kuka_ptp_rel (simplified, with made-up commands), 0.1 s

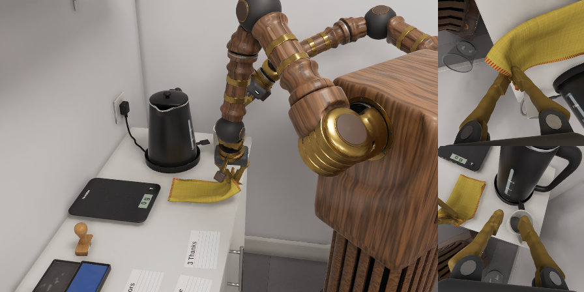R joints 104 14 68 91 78 34 -144, 549 84 916, 40 53 -75, 79 -61 0, 29. L joints 129 -7 -4 124 121 -23 22, 410 185 786, 24 -24 -94, 68 74 -1, 2. Torso joints 335. Camera -389 796 1503, 70 -49 -52, -58 -82 0

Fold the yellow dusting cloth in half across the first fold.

R: PTP_REL {A1 -0.01, A2 -0.14, A3 0.01, A4 -0.13, A5 0.07, A6 0.05, A7 -0.04}
L: PTP_REL {A1 0.62, A2 4.87, A3 1.53, A4 -1.50, A5 -11.13, A6 3.62, A7 8.27}
L: GRIP(4.8)
